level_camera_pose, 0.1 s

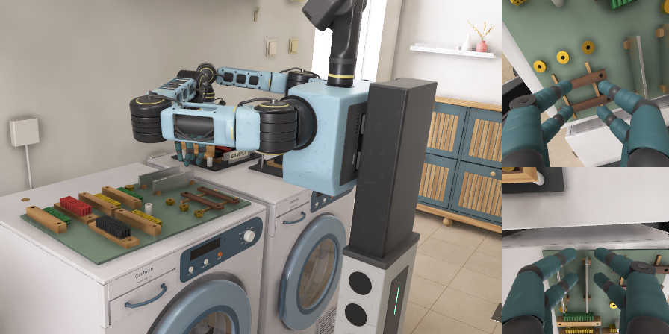R -130 423 1583, 0 100 0, 77 -1 -64, 20, tips 19 -18 131, 19 18 131, -19 18 131, -19 -18 131. L -154 423 1368, 0 100 0, -49 0 87, 30, tips 18 23 131, 19 -23 131, -19 -23 131, -19 23 131. Base. Camera 1420, 2 30 95, 100 -6 0
R468606646500600500577499436020t500500500i500500500m500500500r500500500 L462606592500600500451500587030t500500500i500500500m500500500r500500500 B500500500

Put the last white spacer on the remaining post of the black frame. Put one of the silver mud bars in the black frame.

R467606646500600500577499436020i500499500 L461606592500600500451500587030i500500499r500499500 B500549501
